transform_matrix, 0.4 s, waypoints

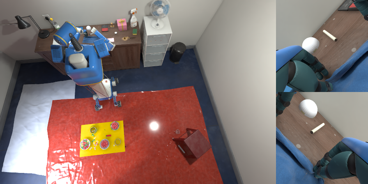R 669 -85 370, 0 0 -100, 100 -5 0, 0, tips 14 44 125, 22 50 125, 2 50 126. L 692 80 377, 1 0 -100, -98 20 -1, 18, tips 15 -32 125, 21 -64 127, 4 -65 127. Base. Camera -882 -444 1821, 34 -6 -94, -17 -99 0
right matrix: 0.054 0.999 0.005 0.669 0.999 -0.054 -0.004 -0.085 -0.003 0.005 -1.000 0.370; gripper: 0.000; thumb: 0.014 0.044 0.125; index: 0.022 0.050 0.125; middle: 0.002 0.050 0.126
left matrix: -0.195 -0.981 0.006 0.692 -0.981 0.195 -0.002 0.080 0.000 -0.006 -1.000 0.377; gripper: 0.018; thumb: 0.015 -0.032 0.125; index: 0.021 -0.064 0.127; middle: 0.004 -0.065 0.127
base: 0.000 0.000 0.000

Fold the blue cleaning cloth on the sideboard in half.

right matrix: 0.055 0.998 0.005 0.669 0.998 -0.055 -0.003 -0.085 -0.003 0.005 -1.000 0.369; gripper: 0.001; thumb: 0.021 0.084 0.103; index: 0.017 0.024 0.111; middle: 0.006 0.034 0.117
left matrix: -0.221 -0.975 -0.004 0.690 -0.975 0.221 -0.009 0.092 0.009 0.002 -1.000 0.418; gripper: 0.067; thumb: 0.016 -0.006 0.124; index: 0.021 -0.088 0.125; middle: 0.004 -0.087 0.125
